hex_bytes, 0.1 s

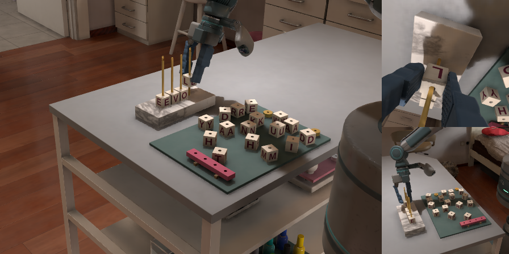R 25 588 1394, -28 92 -27, 70 0 -71, 30. Base. Camera 679, 1 47 88, 100 -2 0

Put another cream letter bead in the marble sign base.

81280281E817792810B13800800800
